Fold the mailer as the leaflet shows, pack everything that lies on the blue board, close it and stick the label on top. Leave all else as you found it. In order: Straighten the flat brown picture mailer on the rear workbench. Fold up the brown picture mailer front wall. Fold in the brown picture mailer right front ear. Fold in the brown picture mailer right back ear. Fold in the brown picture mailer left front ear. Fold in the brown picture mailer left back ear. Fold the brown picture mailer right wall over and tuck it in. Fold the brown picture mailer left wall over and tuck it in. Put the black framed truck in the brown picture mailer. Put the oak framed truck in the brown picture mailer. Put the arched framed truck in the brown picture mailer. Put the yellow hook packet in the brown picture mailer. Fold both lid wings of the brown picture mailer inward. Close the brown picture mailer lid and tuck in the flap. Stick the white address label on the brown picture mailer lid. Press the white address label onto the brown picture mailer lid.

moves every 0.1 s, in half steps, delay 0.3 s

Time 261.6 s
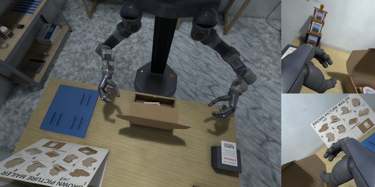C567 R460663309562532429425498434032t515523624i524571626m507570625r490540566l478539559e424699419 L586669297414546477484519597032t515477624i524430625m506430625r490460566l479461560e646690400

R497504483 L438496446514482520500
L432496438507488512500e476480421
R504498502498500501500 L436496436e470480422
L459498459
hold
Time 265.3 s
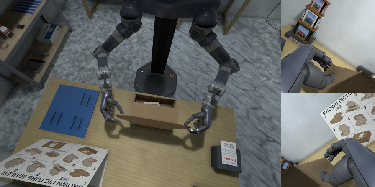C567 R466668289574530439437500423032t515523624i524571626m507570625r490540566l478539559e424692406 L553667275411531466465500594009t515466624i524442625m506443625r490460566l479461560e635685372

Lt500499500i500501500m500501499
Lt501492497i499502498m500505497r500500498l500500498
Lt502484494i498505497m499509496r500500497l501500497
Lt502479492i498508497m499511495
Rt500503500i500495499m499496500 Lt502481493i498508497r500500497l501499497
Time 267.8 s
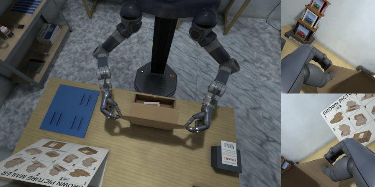C567 R467668289574530440437500423000t515538624i524551625m506553624r490540564l479539558e424692406 L553667275411531467465500594000t515462624i523448624m507447625r490457556l478458551e635685372

R500500504500502500500r500500497l500500498e498496501 L501498506500498500500
R509500518501516502500 L496500521500484500500
R515500533501530502500r500501498l500501498 L494500536500470500500
R524500539500536500500 L487498545501464502500
R532500537499538498500 L480498545501464502500
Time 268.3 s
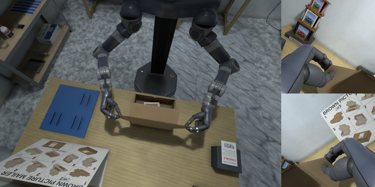C567 R467668289574530439436500423000t515538624i523552625m507553624r490540560l479540554e424692406 L553667275411531466464500593000t515461624i523448624m507447625r490457556l478458551e635685372

R540498532499536498500m498490495r499501499l500501498e547530469 L471496545500466500500e448530480
R548496530500532500500e541514459 L464496545500468500500i499507497m498513493e446516469
R554498524500526500500e540506455 L456496540498472501500e446506465
R554500519499522498500i498489496r500501499e539502456 L455498534498478501500
R552502518499514498500 L457502533500486500500m498509496
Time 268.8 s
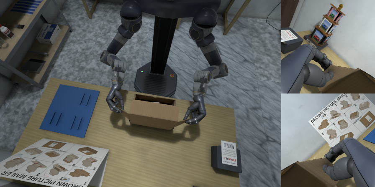C567 R471668297550531419415500447000t515541623i523552625m507554625r490541557l478541552e434702404 L551667284427532440437500577000t514460623i523448625m507447625r490457556l478458551e624698372

R551506519500508500500m500494497r500501499 L458506535500492500500
R543514525500506500500 L467512538500496500500
R534522533500504500500 L476520542500498500500
R529528534 L482526544500500500500e493518516
R527532533503496501500 L485532541e501518521
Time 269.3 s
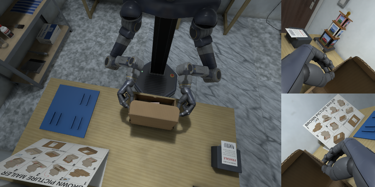C567 R482669303532530410406500466000t516538624i523553626m505552624r490542556l478541551e445704394 L542668293441531425421500562001t516462624i524447625m506447625r490457556l478458551e611700365

R524536532 L488536538
R522540529e504522535 L490538534
R520542525 L490540529504506500500
R519544524 L489544528
R517548520 L491546524e512522539
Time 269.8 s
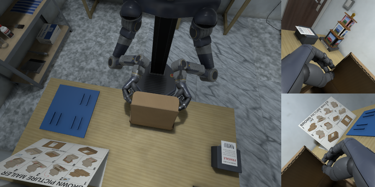C567 R485674311528529409404500471001t515538624i524555626m505554625r490542556l478541551e448710400 L542674302444529422419501559002t515462624i525444625m506446626r490457556l478458551e610705370

R513548518t501518492r500501500 L493546520e516518542
R504546514 L502544515i497512495m500512493e520516544
R496540512 L509538511
R498526508i496485493m501494497 L504524507
hold
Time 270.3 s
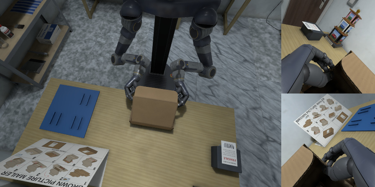C567 R486684318529529409405500470001t515538624i524556626m505553624r490542556l478541551e450717413 L543684309444530423419500559001t515462624i525444626m506446626r490457556l478458551e613711381

Li497510496m497514492
hold
Rt500514495i498490496m499495498
Rt500505499i500497499m500498500
Rt500499500i500501500m500501500
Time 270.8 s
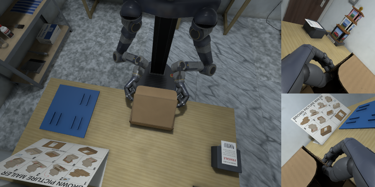C567 R485689320530530409405500469001t515538623i523554625m507554624r490543556l478541551e452719421 L545689310443530423420500559001t515461624i525445625m508445626r490457556l478458551e615713387

Rt500498500i500502500m500502500
Rt500497500i500503500m500504500
Rt500496500i500503500m500505500
Rt500495500i500508499m500508500r500498503l500499503
R500500500500500500500i500508499r500499503
Rt500497500r500498507l501498506
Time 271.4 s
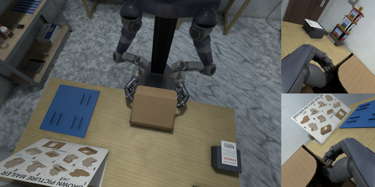C567 R485690320531530410405500468007t515535624i524558626m507557625r490543556l478541551e452719421 L545689310443530423420500559001t515461624i524445625m507446626r490457556l478458551e615713387

Ri500501500r500500504l500499503
Rt500499501m500501501r500500504
Rr500500502l500500502
R498500508t500495500i500504500m500505500r500500502e496498505
R489502537t500495500r500500502e488500535
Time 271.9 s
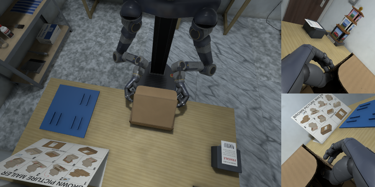C567 R486690319531531410405500468019t515530624i524566625m507564625r490541562l478539556e452719421 L545689310443530423420500559001t515461624i524445625m507446626r490457556l478458551e615713387

R478502564t500498500i500501500m500501500r500499501l501500502e475496564
R460492569502498503500t500492500i500507500m500507500r500499501e449478566
R439480558507494508500t500485500i500515500m500515500r500499501e424458560
R446472539514490512500t500477500i500523500m500523500e431458529 Lt504482493
R473464521520484518500t500478500i500521500m500522500e451468480
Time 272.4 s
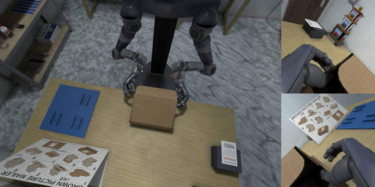C567 R482690329531531410405500468027t515526624i524568625m507568625r490541565l479539559e449719428 L545689310443530423420500560001t515462624i524445625m507446626r490457556l478458551e615713387

R493458509523482523500e457468440
R502458503523482523500e454456420
R505458501522482522500e454442416
R507458503521482523500e455432417
R505458501522482524500
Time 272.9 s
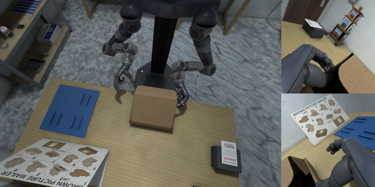C567 R473682336535550421411491455081t515499625i524595625m507595625r490540566l479539559e433709429 L545689310443530423420500560001t515462624i524445625m507446625r490457556l478458551e615713387

R505460501523482523500
R507460500522482522500
R511462498522480522500e478414448
R515466493522480522500e474394460
R518470491524480521500e474388469
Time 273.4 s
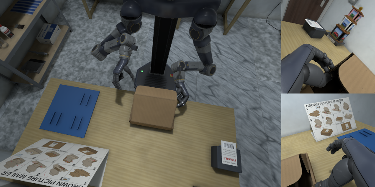C567 R475671337533574442424484436083t515497624i524595625m507596625r490540566l479539559e421686404 L545689310443530423420500560001t516462624i524445625m507446625r490457556l478458551e615713387

R525474487523480519500e483386475
R532478483522478517500e497388479
R538482477522478517500e508402474 Le501498502
R545488473524476516500e525430460
R550494467523476514500e539452449
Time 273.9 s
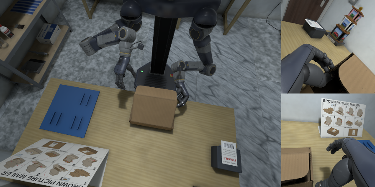C567 R480664335527589463440486421083t515497624i524595625m507596625r490540566l479539559e416662396 L545689310443530423420500560001t516462624i524445625m507446625r490457556l478458551e615713387

R557498463523476514500
R559500462523476514500
R561500461522476513500
R561502461522476513500
R559502462522476513500
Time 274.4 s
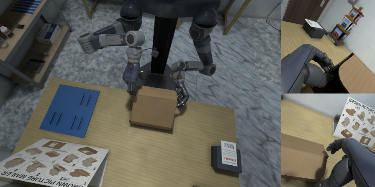C567 R493662327518598490461498408083t515497624i524595625m507596625r490540566l479539559e424643384 L545689310443530423420500560001t516462624i524445625m507446625r490457556l478458551e615713387

R552518462521478511500e562488460
R541542464515482510500e551500469
R525538476509490507500e533508480
R509516492e513510490
Re501506497
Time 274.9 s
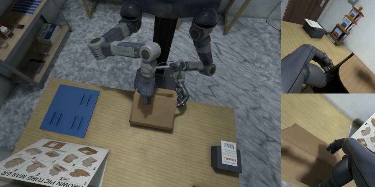C567 R508666317505599514481515403083t515497624i524595625m507596625r490540566l479539559e442637370 L545689310443530423420500560001t516462624i524446625m507446625r490457556l478458551e615713387

hold
hold
hold
R499504503502500499500i500499500m500499500 Lt501488496i498507498m499509496
R499508505t500506500i500497500m500497500r500500499 Lt500497499i500502499m500502499
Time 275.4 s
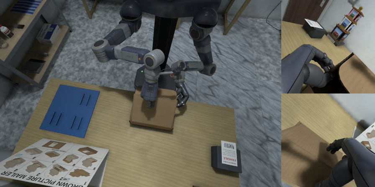C567 R510669315503599516484517403083t515497624i524595625m507596625r490540566l479539559e447639367 L545689310443530423420500560001t516462624i524446625m507446625r490457556l478458551e615713387

R497510507504500500500t500503500i500496500m500496500r499500500 Lt500501500i500499500m500499500
R499508505t500504500i500496500m500496500r500500501 Lt500502500i500498500m500497500
R500504504t500506500i500496500m500496500r500500499 Lt500503500i500497500m500496500
Rt500502500i500499500m500498500r501500500 Lt500505500i500495500m500493500r500501501l500500501
R499500503t500506500i500497500m500497500r500500499l500500499 Lt500506500i500493500m500492500r500502503l501501504
Rt500506500i500496500m500496500r500500497l500500497 L504498507t499503500i499495500m500496500r500501503l500501503
